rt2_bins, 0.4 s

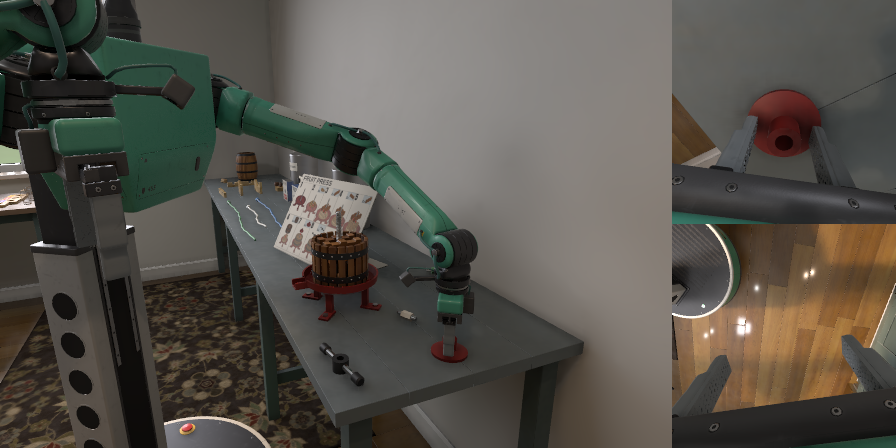R 362 -452 387, 0 0 -100, 81 -58 -1, 110. L 700 64 26, 0 0 -100, 5 100 0, 52. Base. Camera 683 -772 512, -25 93 -27, 97 25 -3

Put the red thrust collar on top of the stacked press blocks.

0 128 128 128 128 128 128 0 129 128 128 128 128 128 245 128 128 128
